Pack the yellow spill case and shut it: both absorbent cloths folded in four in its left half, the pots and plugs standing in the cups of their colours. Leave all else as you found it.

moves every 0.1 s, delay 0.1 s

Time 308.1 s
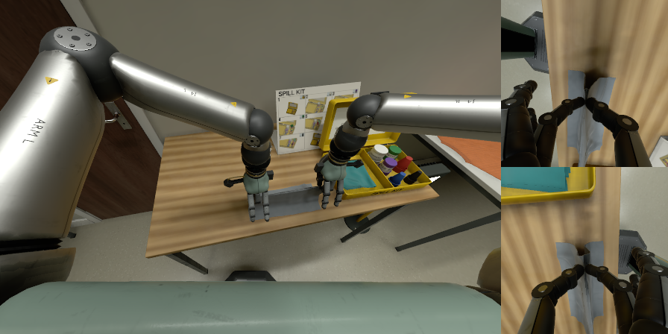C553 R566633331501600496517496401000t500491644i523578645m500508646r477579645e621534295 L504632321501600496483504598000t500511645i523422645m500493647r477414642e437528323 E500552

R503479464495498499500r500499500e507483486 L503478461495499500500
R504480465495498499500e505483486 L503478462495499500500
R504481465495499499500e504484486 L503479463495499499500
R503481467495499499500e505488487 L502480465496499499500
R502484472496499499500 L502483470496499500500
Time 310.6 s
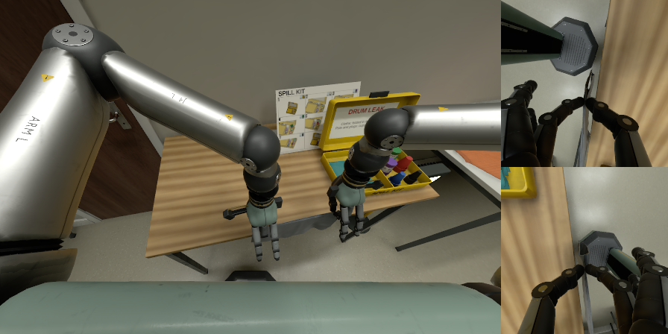C553 R568633309503599485520484403000t500491644i523578645m500508646r477578645e624531291 L507631296503599485481515597000t500511645i523422645m500493647r477414642e439530323 E500552

R493517523500500500500 L493519522
R492514527499500500500 L492516528499500499500
R492513529 L493513530
R492513530500500500500 L493513530
R493513530499500500500 L492513530499500500500
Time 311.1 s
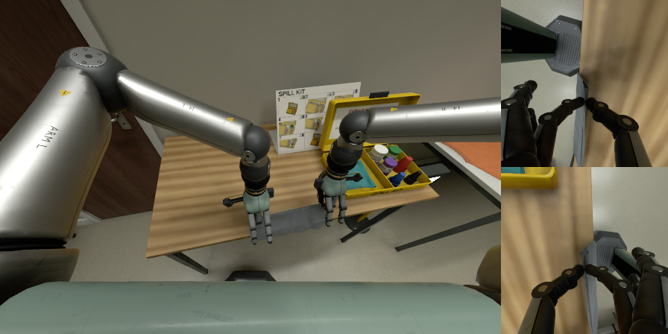C553 R565642324503598483520483404000t500491644i523578645m500508646r477578645e615535301 L504641311503599483481517597000t500511645i523422645m500493647r477414642e435536324 E500552

R493512529 L492513530
R492512530499500499500 L492513531499499499500
R492512530498500499500e472506521 L493512530498500499500e501505501
R492512531498500499500e469507521 L492512531498500499500
R493511530498500499500e470510519 L493511531498500499500
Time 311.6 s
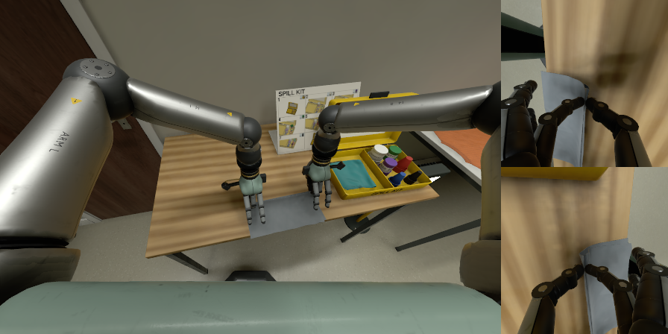C553 R562649340504598479520479404000t500491644i523578645m500508646r477578645e605538310 L501647327504598480481521596000t500511645i523422645m500493647r477414642e435539325 E500552

R493511529497500500500e469511518 L493512530498500499500
R493511529497500500500 L493511529498500500500
R493510526498500499500 L493510527497500500500
R494508520499500499500 L495508520
R496504512499500500500m500482491 L496504513499500499500r500497498
